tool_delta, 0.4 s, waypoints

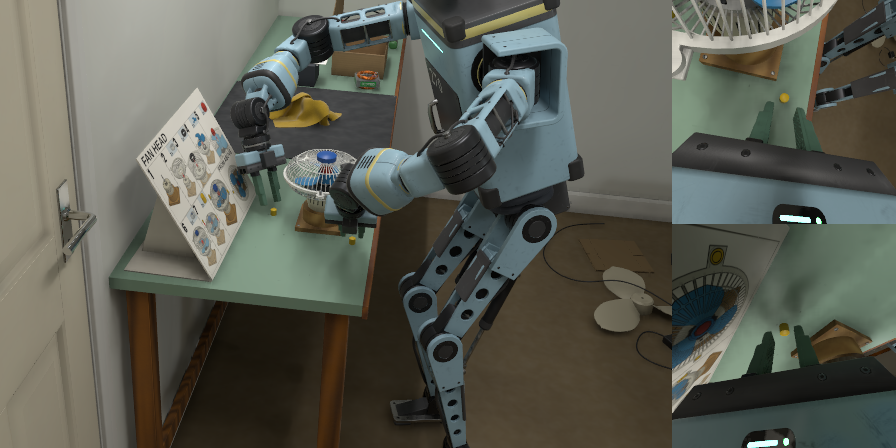R -103 955 1844, 27 90 -33, 78 -1 62, 29. L 91 942 1680, 7 82 57, 99 -1 -12, 29. Base. Camera 991, 3 48 88, 100 -6 0

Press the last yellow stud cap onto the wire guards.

R500500522500500500500 L500500537500500500500
